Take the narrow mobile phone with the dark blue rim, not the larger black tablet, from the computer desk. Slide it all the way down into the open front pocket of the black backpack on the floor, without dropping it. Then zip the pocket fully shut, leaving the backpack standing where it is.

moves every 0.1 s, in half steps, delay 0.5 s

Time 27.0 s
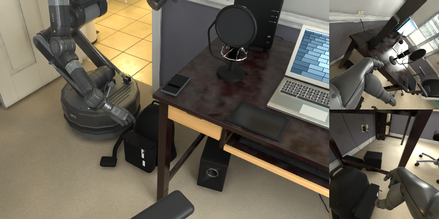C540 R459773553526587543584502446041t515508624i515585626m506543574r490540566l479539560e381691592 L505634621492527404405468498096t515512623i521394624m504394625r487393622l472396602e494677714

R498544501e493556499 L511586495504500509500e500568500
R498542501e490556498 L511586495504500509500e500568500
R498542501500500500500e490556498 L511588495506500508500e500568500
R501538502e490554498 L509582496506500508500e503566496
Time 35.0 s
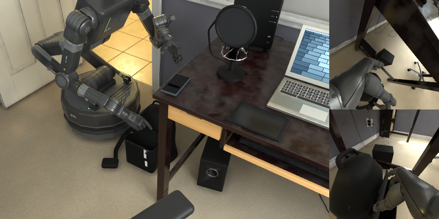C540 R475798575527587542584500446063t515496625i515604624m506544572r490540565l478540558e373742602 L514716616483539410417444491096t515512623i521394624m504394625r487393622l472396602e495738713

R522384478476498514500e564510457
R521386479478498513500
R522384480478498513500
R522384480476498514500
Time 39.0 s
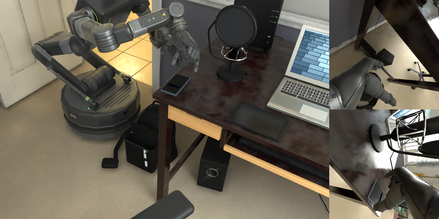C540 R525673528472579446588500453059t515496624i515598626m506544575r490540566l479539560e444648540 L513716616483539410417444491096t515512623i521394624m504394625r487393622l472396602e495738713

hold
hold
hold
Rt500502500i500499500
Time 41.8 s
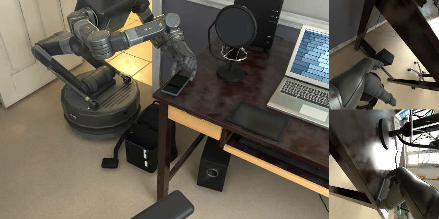C540 R522682526476579443592499460043t514508625i514588625m506544568r490540560l479539554e438654536 L513716616483539410417444491096t515512623i521394624m504394625r487393622l472396602e495738713

R480500510500468500500m500501498r499501499l500501499
R482500509501468502500
R482500509501468502500
R482500509501468502500r500502499
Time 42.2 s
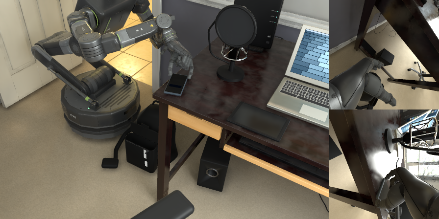C540 R519682527488579440598499480043t514508625i514588625m506544565r490541557l479540552e429655532 L513716616483539410417444491096t515512623i521394624m504394625r487393622l472396602e495739713

R482500509500468500500
R481500507500468500500
R481500507501468502500
R482500509501468502500e462502495
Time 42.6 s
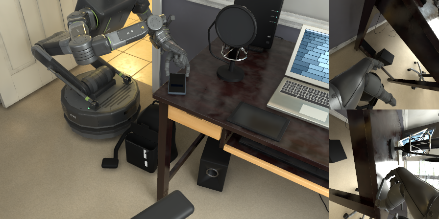C540 R517682529501579438600499501043t514508625i514588625m506545563r490541556l478541551e421657529 L513716616483539410417444491096t515512623i521394624m504394625r487393622l472396602e495739713

R482500509501468502500
R482500509500468500500
R483500506500468500500
R484500508500468500500
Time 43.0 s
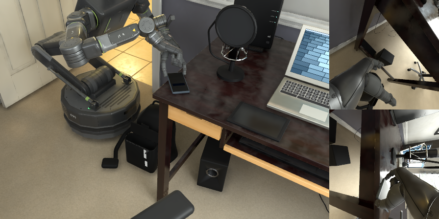C540 R514682530515579440597499522043t514508625i514588625m506545563r490543556l478541551e412659527 L513716616483539410417444491096t515512623i521394624m504394625r487393622l472396602e495739713

R484500508501468502500
R482500509501468502500
R483500506498468501500
R483500506498470501500
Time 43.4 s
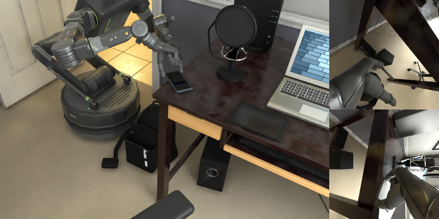C540 R511682532527579444590499543043t514508625i514588625m506545563r490543556l478541551e404660526 L513716616483539410417444491096t515512623i521394624m504394625r487393622l472396602e495738713

R487500506500476500500
R489500505501482502500
R495500503501488502500
hold
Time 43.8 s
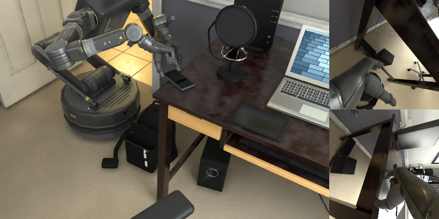C540 R509682533538578451579499561043t514508625i514588625m506545563r490543556l478541551e399661526 L513716616483539410417444491096t515512623i521394624m504394625r487393622l472396602e495738713

R499498503
hold
hold
Rt501506500i501494500
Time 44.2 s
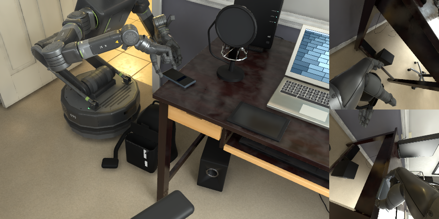C540 R507683534544579457570499571044t514508625i514588625m506545563r490543556l478541551e396662526 L513716616483539410417444491096t515512623i521394624m504394625r487393622l472396602e495738713

Rt501500500i500500501
Rt500499500i500501500
Rt500498500i500501500
Rt500498500i500502500
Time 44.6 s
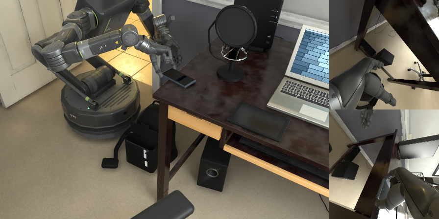C540 R507683534544579457570499572044t514507625i514588625m506545563r490543556l478541551e396662526 L513716616483539410417444491096t515512623i521394624m504394625r487393622l472396602e495738713

Rt500497500i500503500
hold
Rt500497500m500499505r500498504l500500503
Ri501501500m500498507r500499504l500499503
R500500500m500499509r500498507l501498506
Rt501499500m500500506l500499503
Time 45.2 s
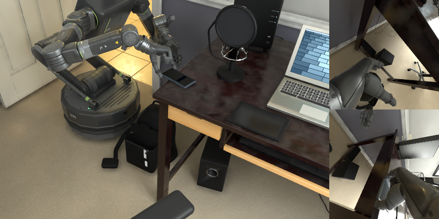C540 R507683534544579457570499572050t514504625i514592626m506545563r490543556l478541551e396662526 L513716616483539410417444491096t515512623i521394624m504394625r487393622l472396602e495738713

Rm500501504r500500504l500500503
R501498502r500500502l500500502
Rr500500502
Rm500500501
R499498503r500500502l501500501
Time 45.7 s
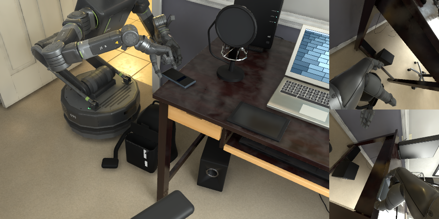C540 R507683534544579457570499572051t515502625i515593626m506543572r490541562l478540556e396662526 L513716616483539410417444491096t515512623i521394624m504394625r487393622l472396602e495738713

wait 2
Rl500499501
Rt500504500i500496500
R498496501
R498496501500502500500i500496500
Rt500504500i500496500
R499496503i500495500
Rt499500500i500501500
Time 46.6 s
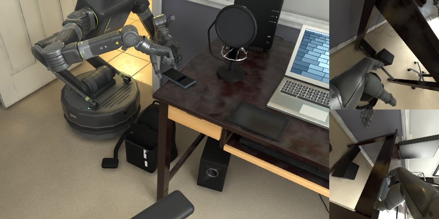C540 R507683534544579457570499572051t515502625i515592626m506544574r490541566l479539560e396662526 L513716616483539410417444491096t515512623i521394624m504394625r487393622l472396602e495738713

Rt500504500i500495500r500500499l500500499
Rt500510500i500490500m500500497r500500497l501500498
Rt501515500i501485500l501500497
Rm500500497r500500497
R499490503t501515499i501485499m500500497r500500497l501500497
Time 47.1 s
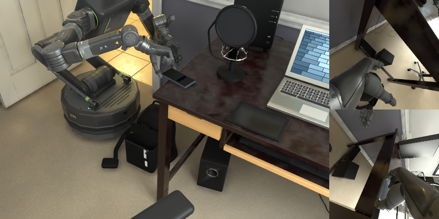C540 R507683534544579457570499571044t515506625i515587625m506544574r490541565l479539559e396662526 L513716616483539410417444491096t515512623i521394624m504394625r487393622l472396602e495738713

R498480501501500502500m500500497r500500497
R500466500502500504500t500515499m500500497r500500497l501501498e512482501
R500452500505500506500m500500497r500500497l500500498
R502440499505500506500
R504436496508500507500m500500497r500501497l500500498
R508432494508500507500
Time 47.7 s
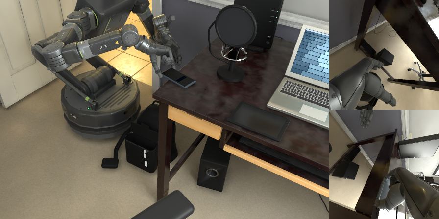C540 R507682534544579457570499571043t516507625i515586625m506544569r490540562l479539555e397662526 L513716616483539410417444491096t515512623i521394624m504394625r487393622l472396602e495738713

R509430491509500509500m500500497l500501499
R511428490509500509500
R517426485510500511500m500501498r499501499l500501499
R518422487510500511500e560450517
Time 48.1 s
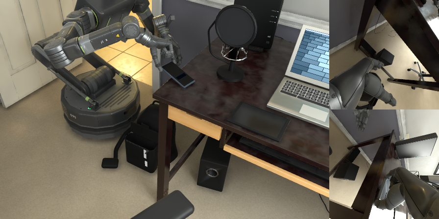C540 R507672533540583461570500571043t515507625i515586625m506544566r490540559l479539553e401657526 L513716616483539410417444491096t515512623i521394624m504394625r487393622l472396602e495738713

R510422493507500510500
R500428500r500501499l500501499
R495442507501502502500
R495462507
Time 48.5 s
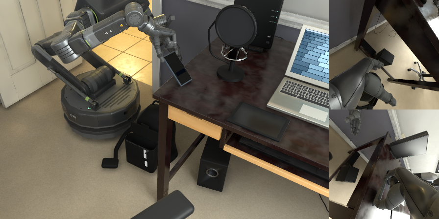C540 R510658530535588467570499571043t515507625i515586625m506544563r490541557l479540552e410651527 L513716616484539410417444491096t515512623i521394624m504394625r487393622l472396602e495738713

R496482504
hold
hold
hold
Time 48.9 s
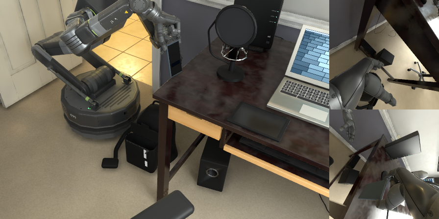C540 R510645530531590470570500571044t515507625i515586625m506545562r490542556l478541551e417643531 L513716616484539410417444491096t515512623i521394624m504394625r487393622l472396602e495738713

hold
hold
R500496504
hold
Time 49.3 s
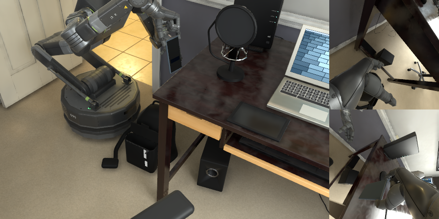C540 R510644530530591470571500571044t515507625i515586625m506545562r490543556l478541551e418642531 L513716616483539410417444491096t515512623i521394624m504394625r487393622l472396602e495738713

hold
hold
Rr500499503l501499502
Rl501500502
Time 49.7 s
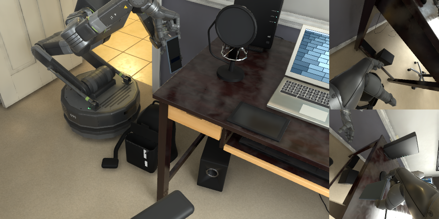C540 R510643530530590470571500571044t515507625i515586625m506545562r490543556l478541551e418642531 L513716616483539410417444491096t515512623i521394624m504394625r487393622l472396602e495738713

Rr499499503l501500502
Rr499499503l501499502
Rl501500502
Rr499500503l501500502
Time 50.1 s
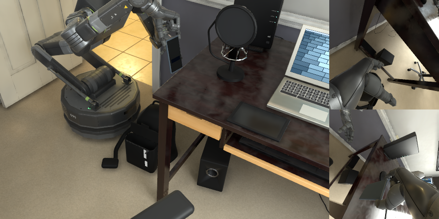C540 R510643530530590470571500571044t515507625i515586625m506545562r490542556l478541551e418642531 L513716616483539410417444491096t515512623i521394624m504394625r487393622l472396602e495738713

Rr499500503l501500502
Rr499500503l501500502
Rr499500503l501500502
Rr499500503l501500503
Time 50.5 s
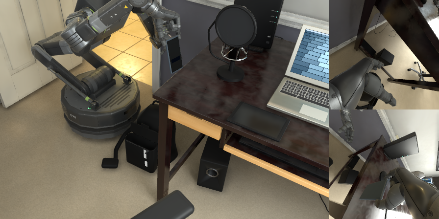C540 R510643530530590470571500571044t516507625i515586625m506545562r489541561l479540554e418642531 L513716616483539410417444491096t515512623i521394624m504394625r487393622l472396602e495738713

Rr500500503
Rr500500503l501500503
Rr500500503l501500503
R486496507502502499500r500502509l500501508
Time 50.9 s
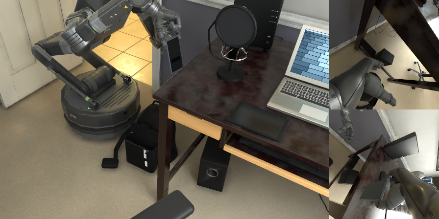C540 R510643530530590470571500571044t516507625i515586625m506545562r488541564l479540557e418642531 L513716616483539410417444491096t515512623i521394624m504394625r487393622l472396602e495738713

R466500517503508496500r500502509l500501508
R441510525506518495500r500503509l500502508
R418526536509526491500r500504509l500503508e396532480
R410548540513532489500r500505509l500504508
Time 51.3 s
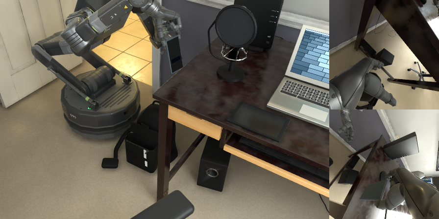C540 R510643530530590470571500571044t516507625i515586625m506545562r488542568l479540560e418642531 L513716616483539410417444491096t515512623i521394624m504394625r487393622l472396602e495738713

R417570539514534488500r500506509l500504508
R434588533513532491500
R451602527512530492500
R463608520512528492500
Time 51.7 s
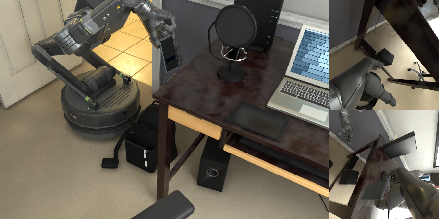C540 R500646534530590470578494563044t515507625i515586625m506545562r488545579l479542570e405646528 L513716616483539410417444491096t515512623i521394624m504394625r487393622l472396602e495738713

R474612515510524493500
R484612512509522491500
R490616512507522492500
R494614510508520494500
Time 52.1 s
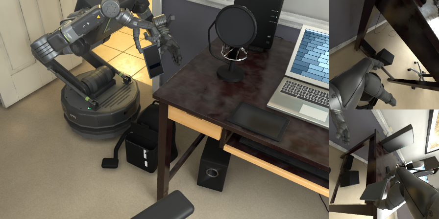C540 R486663541530591471589484543044t515507625i515586625m506545562r488550588l479545578e383656528 L513716616483539410417444491096t515512623i521394624m504394625r487393622l472396602e495738713

R495612512508518494500
R493610513508520494500
R491608518505520493500
R492606520505518493500e510516497
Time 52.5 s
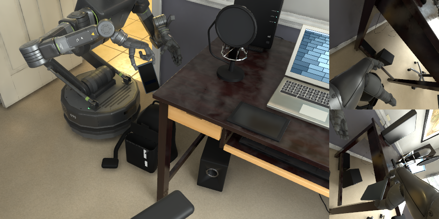C540 R482687543531591472594477526044t515507625i515586625m506545562r488551588l478545578e371663531 L513716616483540410417444491096t515512623i521394624m504394625r487393622l472396602e495738713

R491604522505518493500
R492602524505518493500
R490602529506518495500
R490600529506518495500
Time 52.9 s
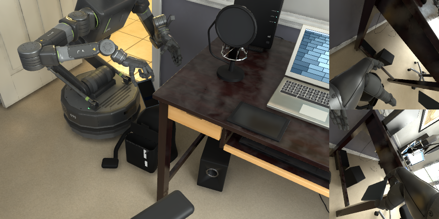C540 R481710545530591473595472511044t515507625i515586625m506545562r488551588l478545578e368667532 L513716616483540410417444491096t515512623i521394624m504394625r487393622l472396602e495738713

R489598532505518493500
R488594535505516493500
R488592539504516494500e542564504
R488592539504516496500
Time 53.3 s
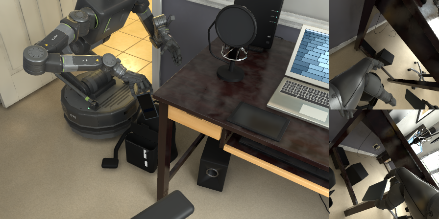C540 R479732550531591473595468498044t515507625i515586625m506545562r488551588l478545578e372673531 L513716616483540410417444491096t515512623i521394624m504394625r487393622l472396602e495738713

R489590541504516496500
R486592543504516496500
R487590542504514494500e533576526
R487580538504512496500e529566526
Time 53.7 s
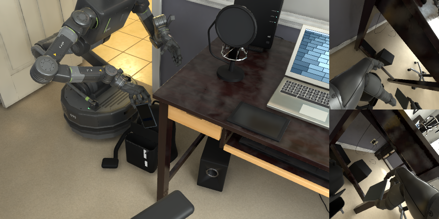C540 R477752557531591474592464486044t515507625i515586625m506545562r488551588l478545578e379685531 L513716616483540410417444491096t515512623i521394624m504394625r487393622l472396602e495738713

R492560529503510496500e522552522
R494536519501508497500e513534518
R496516511
R498504505
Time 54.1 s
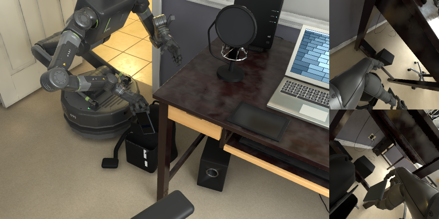C540 R475771565531591473589462475044t515507625i515586625m506545562r488551588l478545578e386700535 L513716616483540410417444491096t515512623i521394624m504394625r487393622l472396602e495738713

hold
R500498500
hold
R500496500500500500500
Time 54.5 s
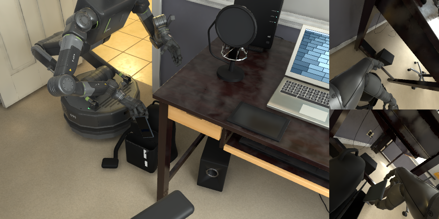C540 R473780569532591473587461469044t515507625i515586625m506545562r488551588l478545578e389708539 L513716616483539410417444491096t515512623i521394624m504394625r487393622l472396602e495738713

Rr500497503l501498503
Rr500498504l500499504
Rr500508508l496505507
Rr500509508l496506507
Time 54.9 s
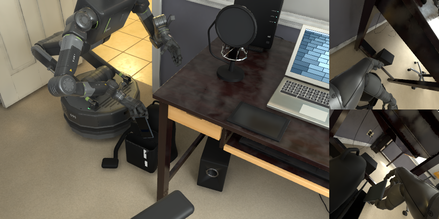C540 R473781569532591473587461469044t515507625i515586625m506545562r488551588l478545578e389708539 L513716616483539410417444491096t515512623i521394624m504394625r487393622l472396602e495738713

Rr500510508l496507507
Rr500511507l497508506
Rr499511506l498509506
Rr499512506l498510505
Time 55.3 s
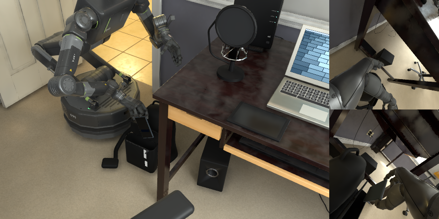C540 R473781569531591473587461469044t515507625i515586625m506545562r488550593l478545583e389708539 L513716616483539410417444491096t515512623i521394624m504394625r487393622l472396602e495738713

Rr499513505l499511504
Rr499513504l500512504
Rr499514503l501512503
Rr499514502l501512502
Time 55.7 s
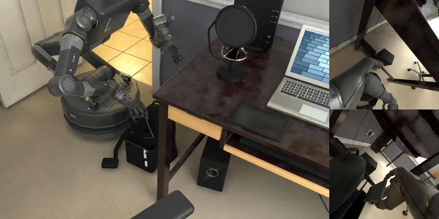C540 R473781569531591473587461469044t515507625i515586625m506545562r488565603l473555592e389708539 L513716616483539410417444491096t515512623i521394624m504394625r487393622l472396602e495738713

Rr499515501l500513501
hold
hold
hold
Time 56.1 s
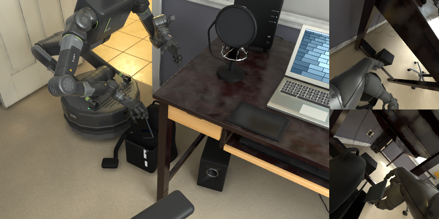C540 R473781569531591473587461469044t515507625i515586625m506545562r487581609l472569597e389708539 L513716616483539410417444491096t515512623i521394624m504394625r487393622l472396602e495738713

hold
R500498500
hold
hold
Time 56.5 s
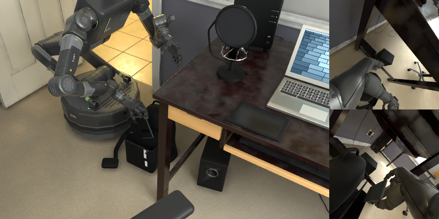C540 R473781569531591473587461469044t515507625i515586625m506545562r486595610l472582598e389708539 L513716616483539410417444491096t515512623i521394624m504394625r487393622l472396602e495738713

hold
R500506500r500512499l497512498
R501518497
R500534496r500511499l497512498
R502546495r499507500l498509498
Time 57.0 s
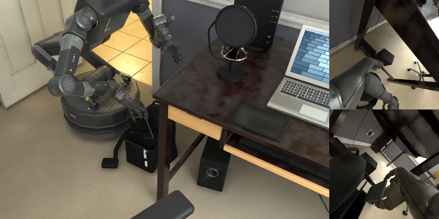C540 R473781569531591473587461469044t515507625i515586625m506545562r486596610l472582598e389708539 L513716616483539410417444491096t515512623i521394624m504394625r487393622l472396602e495738713

R501556497r499506500l498508498
R500562500r499506500l498506499e518528518
R498564501e521530521
R499566498e520532522
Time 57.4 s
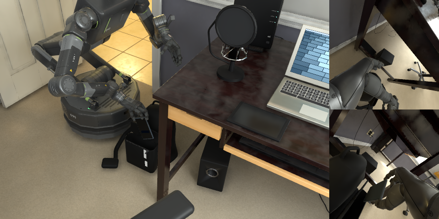C540 R474784568531591473587461469044t515507625i515586625m506545562r486606609l470593597e390709540 L513716616483539410417444491096t515512623i521394624m504394625r487393622l472396602e495738713

R496570497e517534525
R496572496e517534530
R496570493e518532531
R495568494e518532531
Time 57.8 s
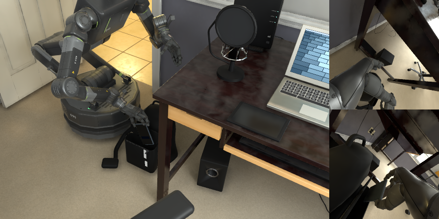C540 R474796568531591473587461469044t515507624i515586625m506545562r485614609l467602595e393715543 L513716616483539410417444491096t515512623i521394624m504394625r487393622l472396602e495738713

R496556496
R496540497
R499518498
R500504500
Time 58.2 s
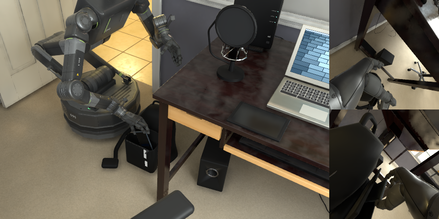C540 R473810567532591473587461469044t515507624i515586625m506545562r484615609l467603595e396722549 L513716616483539410417444491096t515512623i521394624m504394625r487393622l472396602e495738713

hold
hold
R498506501r500505500l499505499
R498516501
